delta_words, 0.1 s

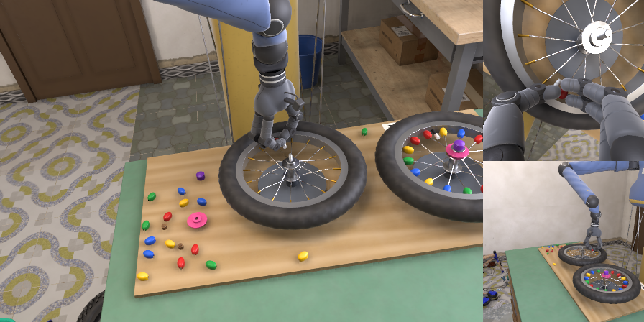R 17 702 835, 2 100 -4, -77 -1 -64, 3, tips 0 -16 160, 15 4 158, -15 15 161. Camera 789, -8 67 74, 99 11 0

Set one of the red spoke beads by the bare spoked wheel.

R right 0 open 2t500498500i500502500m500502500
